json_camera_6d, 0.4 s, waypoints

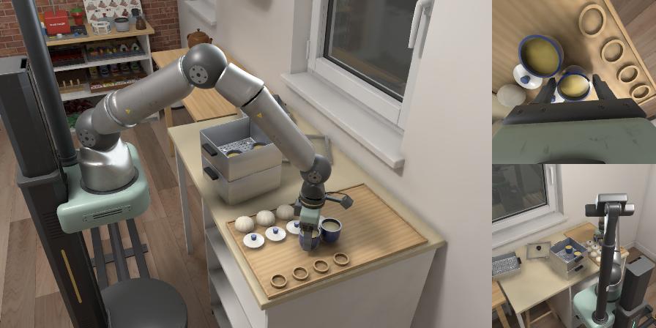R 174 200 1143, 1 84 55, -27 53 -80, 72. Base. Camera 837, -1 -84 -55
{"arm": {"position": [0.174, 0.200, 1.143], "rotation": [0.962, 0.138, -0.234, -0.271, 0.532, -0.802], "gripper": 0.072}, "base": [0.000, 0.000, 0.000]}

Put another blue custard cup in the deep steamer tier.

{"arm": {"position": [0.174, 0.199, 1.143], "rotation": [0.963, 0.147, -0.227, -0.270, 0.535, -0.801], "gripper": 0.052}, "base": [0.000, -0.001, 0.000]}
